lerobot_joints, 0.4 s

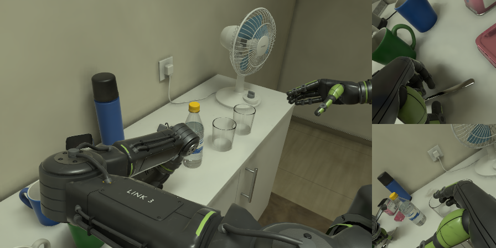R joints 123 43 -142 98 -137 -26 -45, 527 -74 235, -21 90 -37, 97 22 -1, 93, tips 15 -7 125, 21 101 126, 4 100 125, -13 101 122, -28 99 105. L joints 83 54 -102 100 65 -107 151, 436 378 4, 0 1 -100, 24 -97 -1, 13, tips 16 -25 107, 19 -61 108, 7 -44 70, -10 -41 62, -22 -40 56. Torso joints 375. Camera -72 346 585, 83 -13 -55, -15 -99 2
{"right_j1.pos": 123.2, "right_j2.pos": 43.0, "right_j3.pos": -142.0, "right_j4.pos": 98.4, "right_j5.pos": -136.7, "right_j6.pos": -25.9, "right_j7.pos": -44.5, "right_grip.pos": 97, "right_thumb_x.pos": 15.4, "right_thumb_y.pos": -7.3, "right_thumb_z.pos": 124.5, "right_index_x.pos": 20.9, "right_index_y.pos": 101.2, "right_index_z.pos": 125.7, "right_middle_x.pos": 3.9, "right_middle_y.pos": 100.5, "right_middle_z.pos": 125.5, "right_ring_x.pos": -12.8, "right_ring_y.pos": 100.8, "right_ring_z.pos": 122.0, "right_little_x.pos": -27.7, "right_little_y.pos": 99.4, "right_little_z.pos": 105.0, "left_j1.pos": 83.0, "left_j2.pos": 54.0, "left_j3.pos": -101.6, "left_j4.pos": 99.9, "left_j5.pos": 64.9, "left_j6.pos": -107.0, "left_j7.pos": 151.2, "left_grip.pos": 13, "left_thumb_x.pos": 16.3, "left_thumb_y.pos": -24.6, "left_thumb_z.pos": 106.8, "left_index_x.pos": 19.1, "left_index_y.pos": -61.2, "left_index_z.pos": 107.8, "left_middle_x.pos": 6.6, "left_middle_y.pos": -43.6, "left_middle_z.pos": 70.0, "left_ring_x.pos": -10.3, "left_ring_y.pos": -40.8, "left_ring_z.pos": 62.1, "left_little_x.pos": -21.8, "left_little_y.pos": -40.0, "left_little_z.pos": 56.4, "t1.pos": 374.8}

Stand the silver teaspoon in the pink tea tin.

{"right_j1.pos": 123.2, "right_j2.pos": 43.1, "right_j3.pos": -142.0, "right_j4.pos": 98.5, "right_j5.pos": -136.7, "right_j6.pos": -25.9, "right_j7.pos": -44.5, "right_grip.pos": 97, "right_thumb_x.pos": 15.3, "right_thumb_y.pos": -7.4, "right_thumb_z.pos": 124.8, "right_index_x.pos": 20.9, "right_index_y.pos": 101.2, "right_index_z.pos": 125.9, "right_middle_x.pos": 4.0, "right_middle_y.pos": 100.5, "right_middle_z.pos": 125.7, "right_ring_x.pos": -12.8, "right_ring_y.pos": 101.0, "right_ring_z.pos": 121.9, "right_little_x.pos": -28.0, "right_little_y.pos": 100.7, "right_little_z.pos": 103.8, "left_j1.pos": 85.0, "left_j2.pos": 53.0, "left_j3.pos": -101.4, "left_j4.pos": 97.7, "left_j5.pos": 62.6, "left_j6.pos": -105.6, "left_j7.pos": 142.9, "left_grip.pos": 21, "left_thumb_x.pos": 16.9, "left_thumb_y.pos": -22.1, "left_thumb_z.pos": 107.2, "left_index_x.pos": 17.3, "left_index_y.pos": -71.0, "left_index_z.pos": 107.4, "left_middle_x.pos": 6.6, "left_middle_y.pos": -43.7, "left_middle_z.pos": 73.0, "left_ring_x.pos": -10.3, "left_ring_y.pos": -40.3, "left_ring_z.pos": 65.2, "left_little_x.pos": -21.9, "left_little_y.pos": -40.0, "left_little_z.pos": 58.9, "t1.pos": 374.8}
